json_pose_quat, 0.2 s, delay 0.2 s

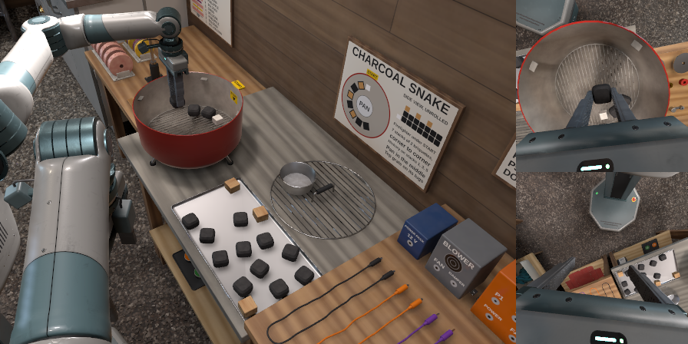R 380 -80 442, 0 0 -100, 0 100 0, 128. L 345 728 213, 0 -1 -100, -50 87 -1, 43. Base. Camera 578 -454 1034, 3 72 -70, 100 -1 3
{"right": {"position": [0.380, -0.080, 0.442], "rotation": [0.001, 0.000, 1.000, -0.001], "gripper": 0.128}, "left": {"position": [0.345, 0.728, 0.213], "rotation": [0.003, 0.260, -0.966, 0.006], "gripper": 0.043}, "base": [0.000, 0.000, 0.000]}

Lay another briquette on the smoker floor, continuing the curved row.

{"right": {"rotation": [0.000, 0.000, 1.000, -0.001]}, "left": {"position": [0.329, 0.812, 0.140], "rotation": [-0.001, 0.254, -0.967, -0.001], "gripper": 0.034}}
